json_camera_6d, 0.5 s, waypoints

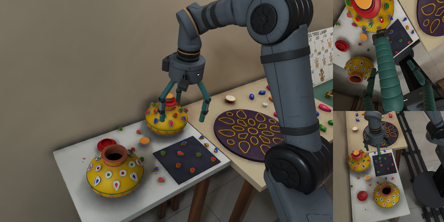R 45 11 812, -7 81 59, 82 -29 49, 128. Base. Camera 1426, 7 -80 -59
{"arm": {"position": [0.045, 0.011, 0.812], "rotation": [-0.565, -0.519, 0.642, 0.822, -0.286, 0.492], "gripper": 0.128}, "base": [0.000, 0.000, 0.000]}

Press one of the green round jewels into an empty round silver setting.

{"arm": {"position": [0.045, 0.020, 0.819], "rotation": [-0.565, -0.519, 0.641, 0.822, -0.286, 0.493], "gripper": 0.128}, "base": [0.000, -0.001, 0.000]}
